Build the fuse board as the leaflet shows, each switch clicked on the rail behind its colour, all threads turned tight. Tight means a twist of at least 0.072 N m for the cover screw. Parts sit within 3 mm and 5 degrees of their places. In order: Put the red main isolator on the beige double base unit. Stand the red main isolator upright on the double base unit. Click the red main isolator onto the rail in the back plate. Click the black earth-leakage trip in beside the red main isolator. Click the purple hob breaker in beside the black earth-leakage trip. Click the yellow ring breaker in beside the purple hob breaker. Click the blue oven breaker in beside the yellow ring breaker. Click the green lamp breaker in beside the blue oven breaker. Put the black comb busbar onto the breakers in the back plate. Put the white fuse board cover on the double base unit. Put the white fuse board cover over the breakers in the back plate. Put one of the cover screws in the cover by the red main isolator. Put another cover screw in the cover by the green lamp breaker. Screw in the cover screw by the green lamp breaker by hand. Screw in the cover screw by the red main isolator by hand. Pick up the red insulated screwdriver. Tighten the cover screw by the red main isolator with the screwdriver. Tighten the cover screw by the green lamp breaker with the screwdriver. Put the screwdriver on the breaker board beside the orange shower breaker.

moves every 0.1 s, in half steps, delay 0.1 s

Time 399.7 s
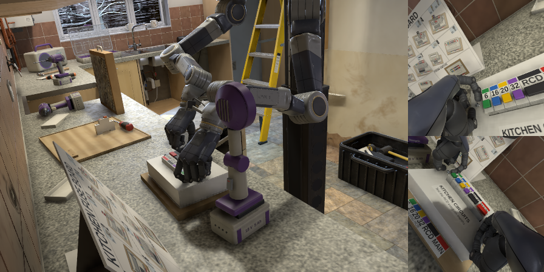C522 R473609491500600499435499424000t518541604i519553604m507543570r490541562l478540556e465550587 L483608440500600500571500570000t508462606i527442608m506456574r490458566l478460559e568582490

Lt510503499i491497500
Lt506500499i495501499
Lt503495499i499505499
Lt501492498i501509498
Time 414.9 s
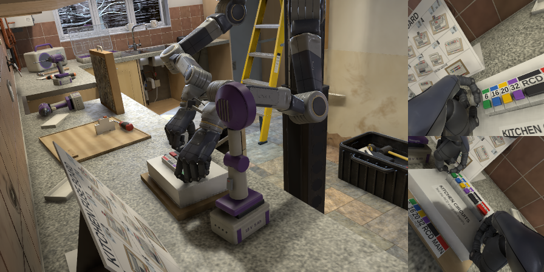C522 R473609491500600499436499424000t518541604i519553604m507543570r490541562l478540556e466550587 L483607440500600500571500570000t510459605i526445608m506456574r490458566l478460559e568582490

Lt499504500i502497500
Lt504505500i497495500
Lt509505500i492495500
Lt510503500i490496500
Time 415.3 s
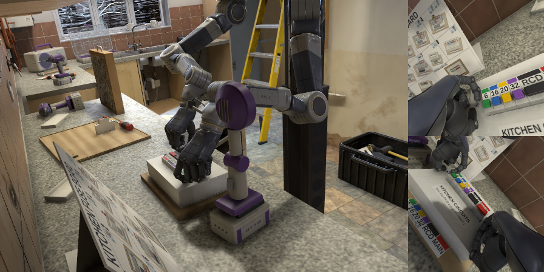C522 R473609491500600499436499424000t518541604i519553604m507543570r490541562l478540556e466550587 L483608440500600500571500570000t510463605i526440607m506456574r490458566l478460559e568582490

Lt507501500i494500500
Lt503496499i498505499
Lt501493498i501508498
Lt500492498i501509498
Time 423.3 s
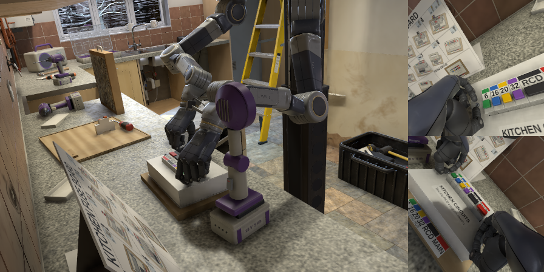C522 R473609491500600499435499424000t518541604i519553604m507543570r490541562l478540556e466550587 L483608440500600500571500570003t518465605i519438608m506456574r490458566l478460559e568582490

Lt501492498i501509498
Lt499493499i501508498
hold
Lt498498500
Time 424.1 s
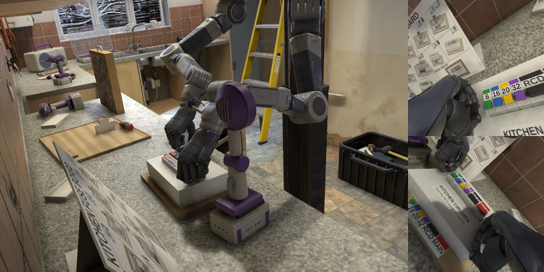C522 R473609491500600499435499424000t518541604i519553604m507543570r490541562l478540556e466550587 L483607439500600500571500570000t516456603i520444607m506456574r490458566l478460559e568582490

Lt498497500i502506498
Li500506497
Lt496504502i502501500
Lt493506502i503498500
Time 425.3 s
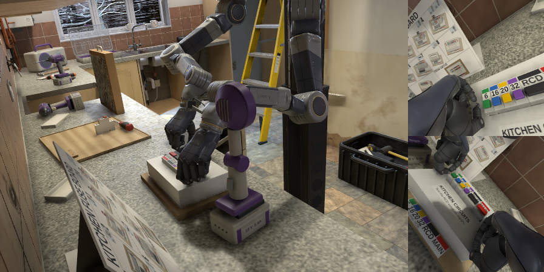C522 R473609491500600499435499424000t518541604i519553604m507543570r490541562l478540556e466550587 L483608440500600500571500570002t519465605i518438607m506456574r490458566l478460559e568582490

Lt500492498i501509498
Lt499495498
hold
Lt499499500
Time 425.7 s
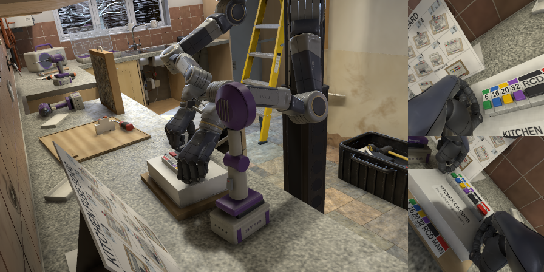C522 R473609491500600499435499424000t518541604i519553604m507543570r490541562l478540556e466550587 L483607440500600500571500570000t518457603i519444607m506456574r490458566l478460559e568582490

R503514505 Lt499499500
Li502504497
Lt499499500
Lt499499500
Li501505498
Lt499499500
Lt499502501i500502499
Lt498507501i500497499
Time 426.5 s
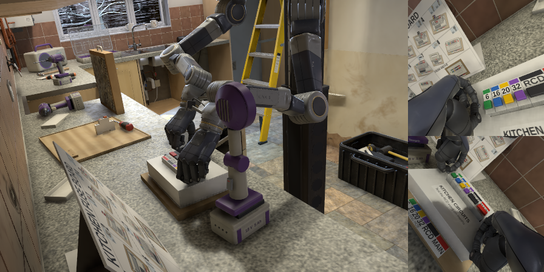C522 R473609491500600499435499424000t518541604i519553604m507543570r490541562l478540556e466550587 L483607439500600500571500570000t517456603i521444607m506456574r490458566l478460559e568582490

Lt498509502i501494500
Lt499507501
Lt501504501i500496501
Lt502501500i498499500
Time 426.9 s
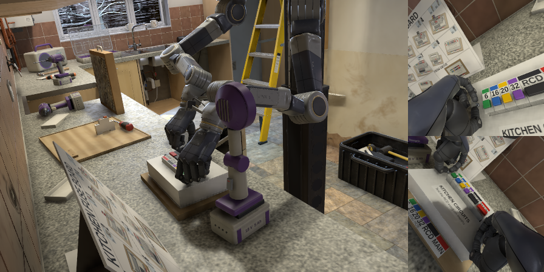C522 R473609491500600499435499424000t518541604i519553604m507543570r490541562l478540556e466550587 L483608440500600500571500570002t515464605i522439607m506456574r490458566l478460559e568582490

Lt503501500i497499500
R503516505 Lt499500500i501500500
Lt500502501i499500500r500501500
Lt500502501i498501500l501501500
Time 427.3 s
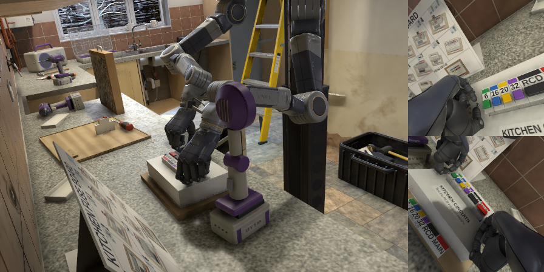C522 R473609491500600499435499424000t518541604i519553604m507543570r490541562l478540556e466550587 L483608440500600500571500570004t517466605i520438608m506456574r490458566l478460559e568582490

Li498500500r500501500
Lt501501501i499500500
L500502500
L500502500498502501500
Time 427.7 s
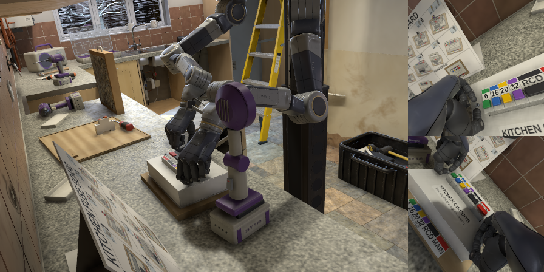C522 R473609491500600499435499424000t518541604i519553604m507543570r490541562l478540556e466550587 L483608440500600500571500570006t517468606i518438608m506456574r490459566l479461559e568582490

hold
L499498503500500500500
hold
hold
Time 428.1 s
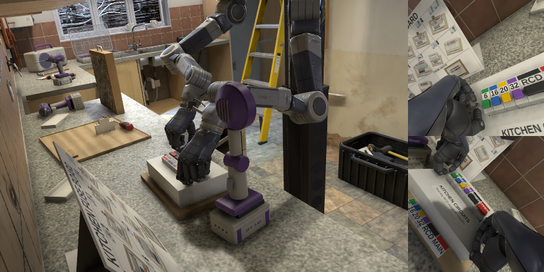C522 R473609491500600499435499424000t518541604i519553604m507543570r490541562l478540556e466550587 L483608440500600500572500570006t517468607i518438608m506456574r490459566l479461559e568582490

Lt500495500i500505500
hold
Li500505500
Li501505500
Li500501500
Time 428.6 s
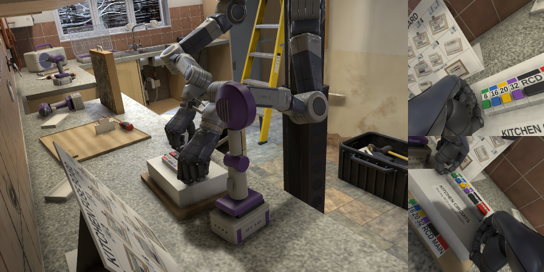C522 R473609491500600499435499424000t518541604i519553604m507543570r490541562l478540556e466550587 L483608440500600500572500570000t517463607i518442608m506456574r490459566l479461559e568582490

Lt500499500i500499500
L501502502t500501498i500503498
Lt501499498i501505498m500500497r500500497l500500498
Li501505498
Li501505498m500500497r499500497l500500497
Lt500498499i501505498m500500497r499500497
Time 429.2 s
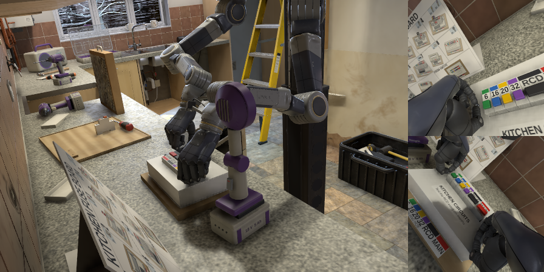C522 R473609491500600499435499424000t518541604i519553604m507543570r490541562l478540556e466550587 L483608440500600500572500570000t518463605i519444608m506456572r491459564l479461558e568582490

Lm500500497l501499497
Lm500500497r500500497
Lm500500497l501499498
Lm500500497r500499497l500500498
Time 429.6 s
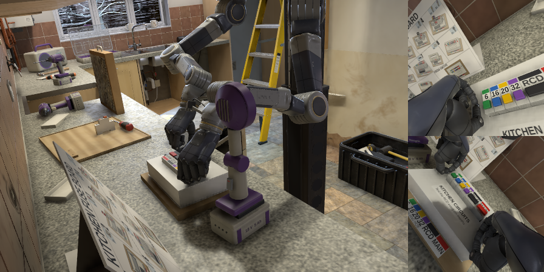C522 R473609491500600499435499424000t518541604i519553604m507543570r490541562l478540556e466550587 L483608440500600500572500570000t518463605i519444608m506456568r490459561l479460555e568582490

Lm500500497l500500498
Lm500500497r500499497
Ll500499499
Lm500499498r500499498l500499499
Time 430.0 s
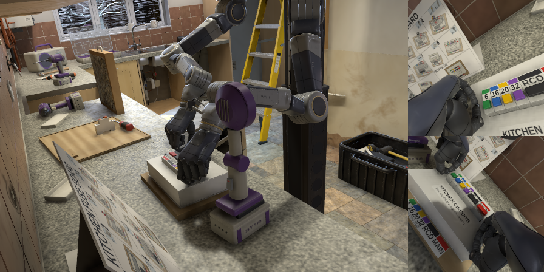C522 R473609491500600499435499424000t518541604i519553604m507543570r490541562l478540556e466550587 L483608440500600500572500570000t518463605i519444608m506456565r490459558l479460552e568582490

hold
Lr500499499l500499499
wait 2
Li500501499m500500501r500501501l500501501
Lt500502500i500496500m500500502r500501502l500501502
Lt500503500i500495500m500500503r500501503l501501503
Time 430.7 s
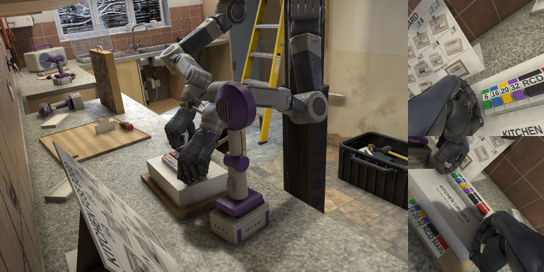C522 R473609491500600499435499424000t518541604i519553604m507543570r490541562l478540556e466550587 L483608440500600500572500570000t518463605i519444608m506455563r490458556l478459551e568582490

Lt501503500
Lt502502500i499498500m500500502r500500502
Lm500500502l500500501
Lt501500500i499501500r500500502l500500501
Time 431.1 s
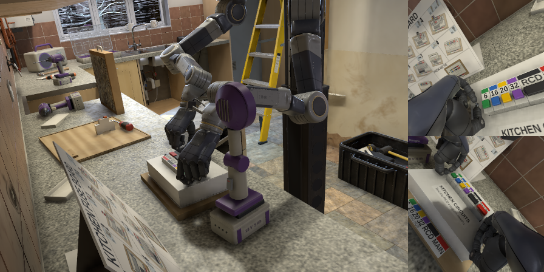C522 R473609491500600499435499424000t518541604i519553604m507543570r490541562l478540556e466550587 L483608440500600500572500570004t519466605i519439608m506455566r490459559l479459554e568582490

Lt500498500i500504500m500500502l500500501
Lt500494499i501507499l500500501
Lt500492498i501509498
Lt499494498
L501500502t498495498i501507497r500500501l501500501
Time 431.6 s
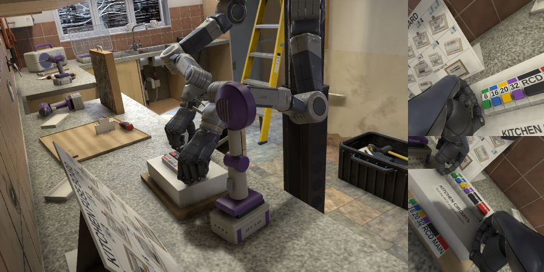C522 R473609491500600499435499424000t518541604i519553604m507543570r490541562l478540556e466550587 L483608440500600500572500570000t520463605i518443608m506455568r490459561l478460555e568582490

Lt498494498i502507497m500500501
Lt498494497
Lt498494497i503507497
Lt497493497i502508497
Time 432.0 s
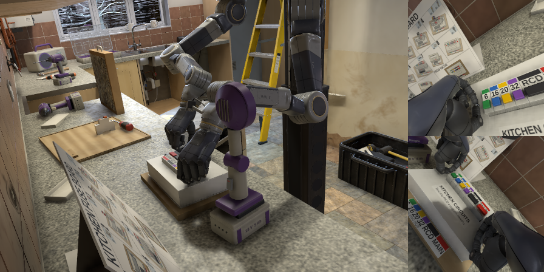C522 R473609491500600499435499424000t518541604i519553604m507543570r490541562l478540556e466550587 L483608440500600500572500570000t517462606i520443609m506455569r490459562l479460556e568582490

Li502508497
R503514505 Lt498492497
Li499508496
R503516505 Lt497499500i502502499
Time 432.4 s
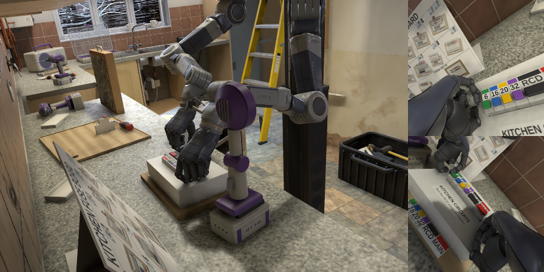C522 R473609491500600499435499424000t518541604i519553604m507543570r490541562l478540556e466550587 L483608440500600500572500570000t514461606i524445609m506455569r490459562l479460556e568582490

Lt495501499i503499499
Lt496502499i503498499
Lt499504500i500496500
Lt505504500i496495500
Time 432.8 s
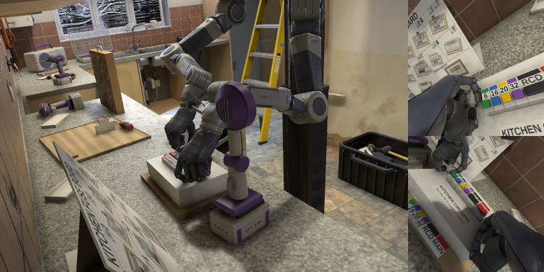C522 R473609491500600499435499424000t518541604i519553604m507543570r490541562l478540556e466551587 L483608440500600500572500570000t509462605i527444608m506455569r490459562l479460556e568582490

Lt510504500i492496500
Lt510502500i492497500
Lt506500500i495501500
Lt502496499i499505499
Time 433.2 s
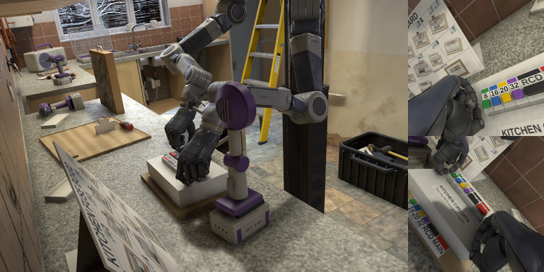C522 R473609491500600499435499424000t518541604i519553604m507543570r490541562l478540556e466551587 L483608440500600500572500570004t519466605i519439608m506455569r490459562l479460556e568582490

Lt500492498i501509498
Lt498492498i501509498
Li501507498
hold
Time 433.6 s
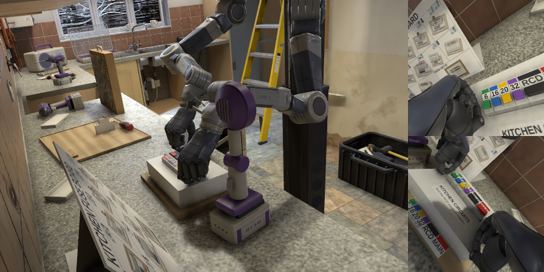C522 R473609491500600499435499424000t518541604i519553604m507543570r490541562l478540556e466550587 L483608440500600500572500570000t519463605i518443608m506455569r490459562l479460556e568582490

Lt499494497i502507497
Lt498494497i503507497
hold
Lt498493497i502508497
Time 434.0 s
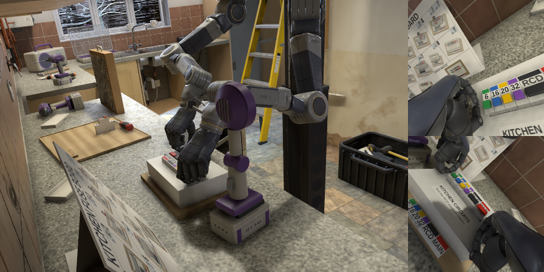C522 R473609491500600499435499424000t518541604i519553604m507543570r490541562l478540556e466551587 L483607440500600500572500570000t517462606i521444609m506455569r490459562l479460556e568582490

Lt498492497
Li500508497
Lt497498499i501502499
Lt496500499i502500499
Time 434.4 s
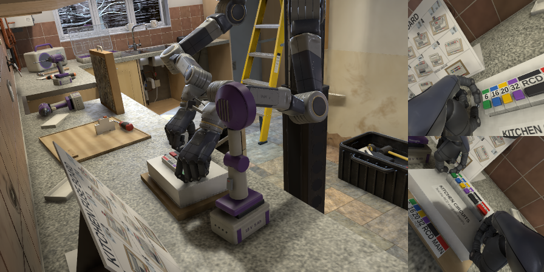C522 R473609491500600499435499424000t518541604i519553604m507543570r490541562l478540556e466551587 L483607440500600500572500570000t513461606i525445609m506455569r490459562l479460556e568582490

Lt495502499i502498499
Lt498503500i502497500
Lt503504499i498495500
Lt508504499i493495500
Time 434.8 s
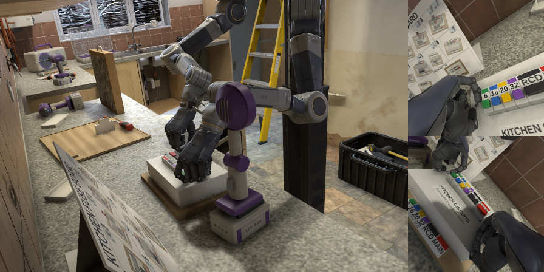C522 R473609491500600499435499424000t518541604i519553604m507543570r490541562l478540556e466551587 L483608440500600500572500570000t509463606i527444608m506455569r490459562l479460556e568582490

Lt510503500i491496501
Lt508501500i494500500
Lt504498500i498504500
Lt501493498i501508498
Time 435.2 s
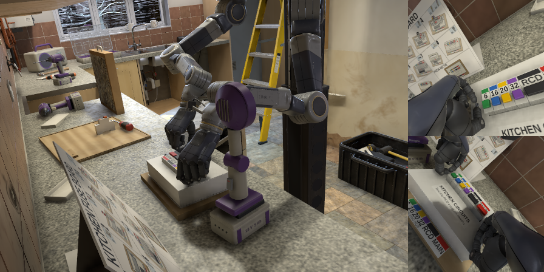C522 R473609491500600499435499424000t518541604i519553604m507543570r490541562l478540556e466551587 L483608440500600500572500570003t519466605i518440608m506455569r490459562l479460556e568582490

Lt500492498i501509498
Lt498494498
Li501507497
Lt498494498
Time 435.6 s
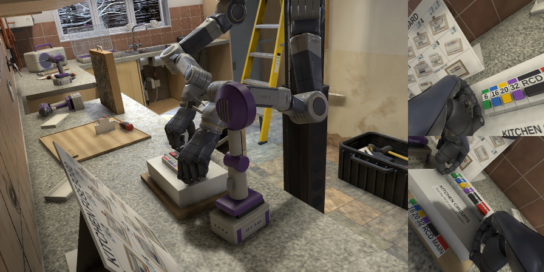C522 R473609491500600499435499424000t518541604i519553604m507543570r490541562l478540556e466550587 L483608440500600500572500570000t519463605i518443609m506455569r490459562l479460556e568582490

Lt498494497i503507496
Lt498493497
Lt498493497
Lt498493497i501508497
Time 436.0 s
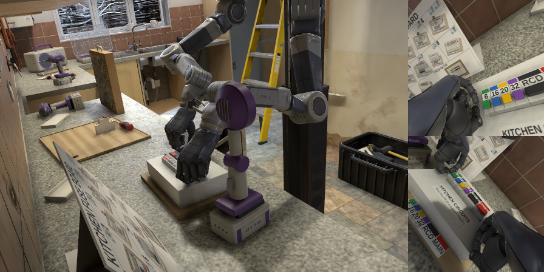C522 R473609491500600499435499424000t518541604i519553604m507543570r490541562l478540556e466551587 L483608440500600500572500570000t516462605i522444608m506455569r490459562l479460556e568582490

Lt498492497
Li500508497
Lt496499499i502501499
Lt496502500i503498500
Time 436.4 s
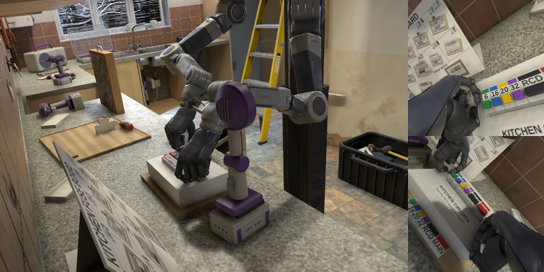C522 R473609491500600499435499424000t518541604i519553604m507543570r490541562l478540556e466551587 L483608440500600500572500570000t512460606i525446608m506455569r490459562l479460556e568582490

hold
Lt501504500i500496501
Lt506504499i495495500
Lt510504499i491495500
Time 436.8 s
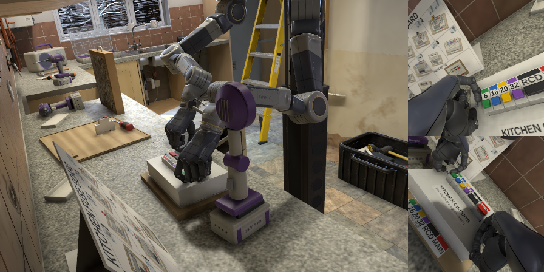C522 R473609491500600499435499424000t518541604i519553604m507543570r490541562l478540556e466551587 L483608440500600500572500570000t510463605i527443608m506455569r490459562l479460556e568582490

Lt509502500i493498500
Lt505499500i496502500
Lt502495499i500506499
Lt500492498i501509498
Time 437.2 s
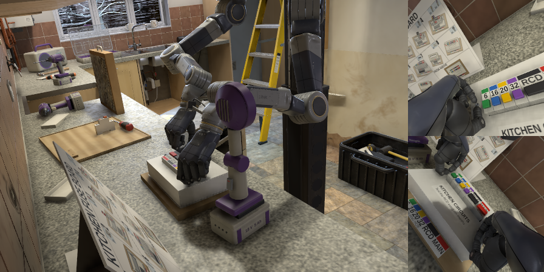C522 R473609491500600499435499424000t518541604i519553604m507543570r490541562l478540556e466551587 L483608440500600500572500570002t520465605i518441608m506455569r490459562l479460556e568582490

Lt498493499
Lt498495498
Lt498494498i501507497
Li502507497
Lt498494497i503507497
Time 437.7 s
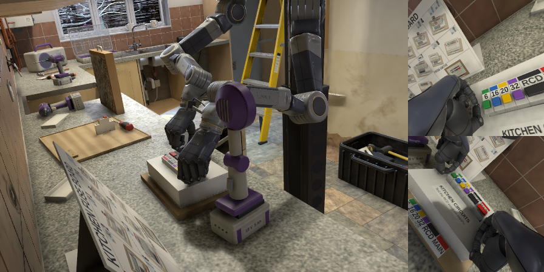C522 R473609491500600499435499424000t518541604i519553604m507543570r490541562l478540556e466551587 L483608440500600500572500570000t518462606i518443609m506455569r490459562l479460556e568582490

Lt498493497
Lt498493497i502508497
Lt499492497
Lt499492497
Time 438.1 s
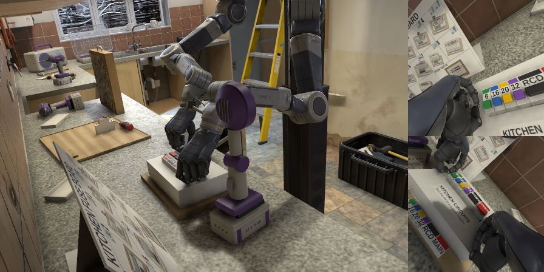C522 R473609491500600499435499424000t518541604i519553604m507543570r490541562l478540556e466551587 L483608440500600500572500570000t515462606i523444609m506455569r490459562l479460556e568582490

Lt497498499i502502499
Lt495501499i503500499
Lt495502499i503499499
Lt498504500i501497500
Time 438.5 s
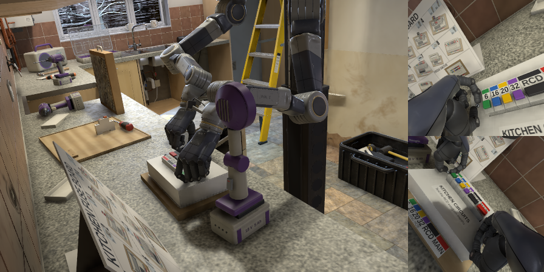C522 R473609491500600499435499424000t518541604i519553604m507543570r490541562l478540556e466551587 L483608440500600500572500570000t511460606i526445608m506455569r490459562l479460556e568582490

Lt504504499i497495500
Lt509503499i492495500
Lt511502500i492497500
Lt507500500i495500500
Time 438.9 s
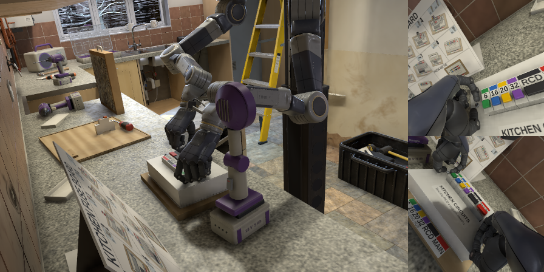C522 R473609491500600499435499424000t518541604i519553604m507543570r490541562l478540556e466551587 L483608440500600500572500570002t513465605i523440608m506455569r490459562l479460556e568582490

Lt503497499i499505499
Lt500493498i500508498
Lt500492498i501509498
Lt498495499
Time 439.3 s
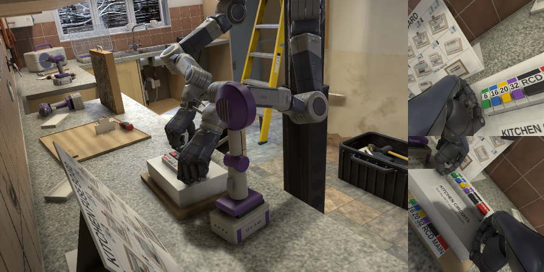C522 R473609491500600499435499424000t518541604i519553604m507543570r490541562l478540556e466551587 L483608440500600500572500570000t520463604i519443607m506455569r490459562l479460556e568582490

hold
Lt498499500i502505497
R503514505 Lt498499500
Lt497498500
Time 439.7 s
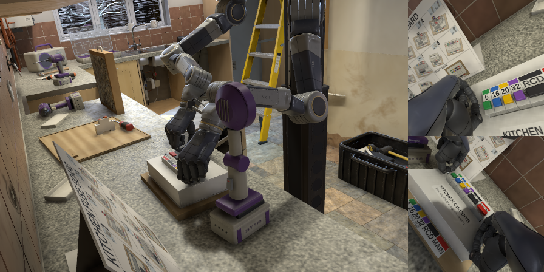C522 R473609490500600499435499424000t518541604i519553604m507543570r490541562l478540556e466551587 L482608439500600500572500570000t518458603i519445608m506455569r490459562l479460556e568582490

Li502506498
Lt498497500
Li501507498
hold
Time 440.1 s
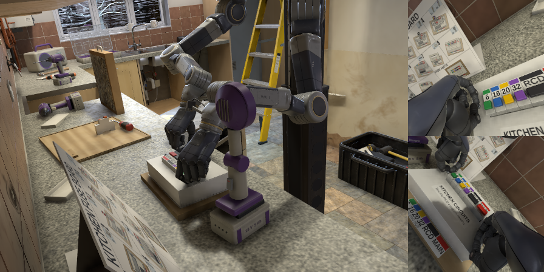C522 R473609490500600499435499424000t518541604i520553604m507543570r490541562l478540556e466550587 L482607439500600500571501570000t515456604i523446608m506455569r490459562l479460556e568582490

Lt495505502i503500500
Lt493507502i504497500
Lt495508501
Lt501507501i499495500
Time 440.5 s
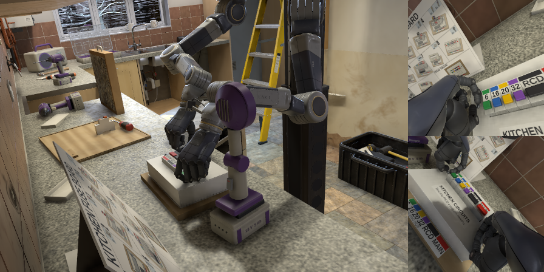C522 R473609491500600499435499424000t518541604i519553604m507543570r490541562l478540556e466550587 L482608440500600500572500570000t511458604i526446608m506455569r490459562l479460556e568582490

Lt507505500i494495500
Lt510503500i491496500
R503516505 Lt508501500i493499500
Lt504498499i497503499
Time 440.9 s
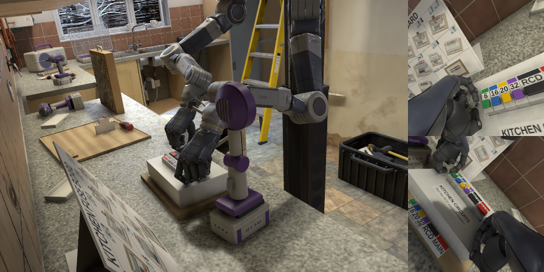C522 R473609491500600499435499424000t518541604i519553604m507543570r490541562l478540556e466550587 L483608440500600500572500570003t515466605i522440608m506455569r490459562l479460556e568582490

Lt501494498i500507498
Lt500492498i501509498
Lt499494499
Li501506498
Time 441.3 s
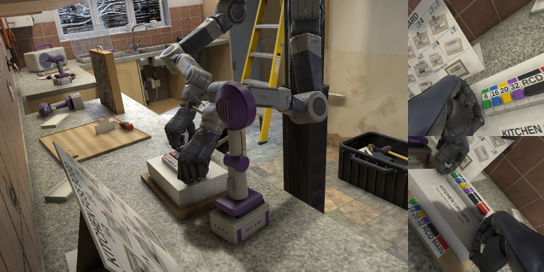C522 R473609491500600499435499424000t518541604i519553604m507543570r490541562l478540556e466551587 L483608440500600500572500570000t519461604i519444608m506455569r490459562l479460556e568582490

Lt498498499
R503514505 Li502505497
Lt498498499i503506497
Lt498498500
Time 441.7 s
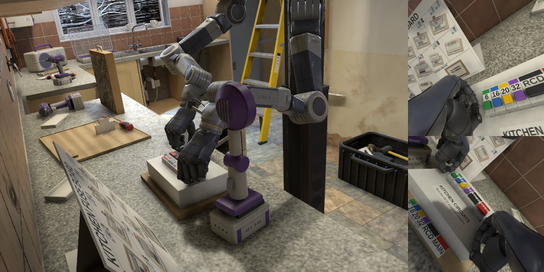C522 R473609490500600499435499424000t518541604i519553604m507543570r490541562l478540556e466551587 L482608439500600500571500570000t517457603i520445608m506455569r490459562l479460556e568582490

Lt497498500
Lt497498500i500507497
Lt498498500
Lt496504502i503501500
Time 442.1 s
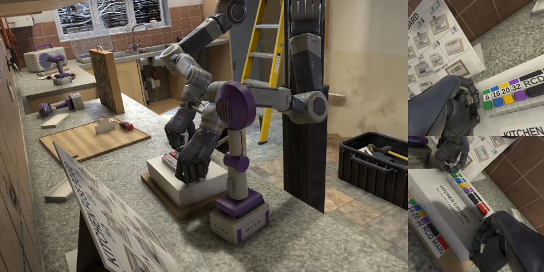C522 R473609490500600499435499424000t518540604i520553604m507543570r490541562l478540556e466551587 L482608439500600500571501570000t514456603i524446608m506455569r490459562l479460556e568582490

Lt494507502i503498500
Li503497500
Lt499506501i501496500
Lt505504500i496495500
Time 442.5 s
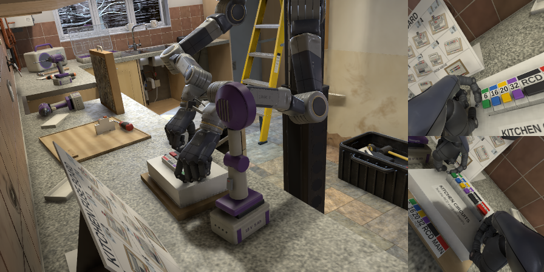C522 R473609491500600499435499424000t518541604i519553604m507543570r490541562l478540556e466551587 L483608440500600500572500570000t508461605i527444608m506455569r490459562l479460556e568582490

Lt510504500i492495500
Lt510503500i492497500
Lt506500500i495501500
Lt502496499i499506499
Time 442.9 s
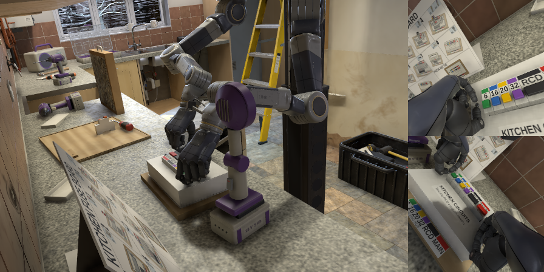C522 R473609491500600499435499424000t518541604i519553604m507543570r490541562l478540556e466551587 L483608440500600500572500570004t518466605i520439608m506455569r490459562l479460556e568582490

Lt500492498i501509498
Lt499493498i502508498
Li501507498
Lt498494498
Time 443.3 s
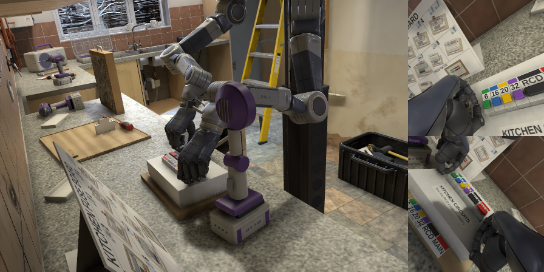C522 R473609491500600499435499424000t518541604i519553604m507543570r490541562l478540556e466551587 L483608440500600500572500570000t519463605i519443608m506455569r490459562l479460556e568582490

Lt498494497i502507497
Lt498494497
Lt498493497
Lt497493497i501508497
Lt498492497i501508497
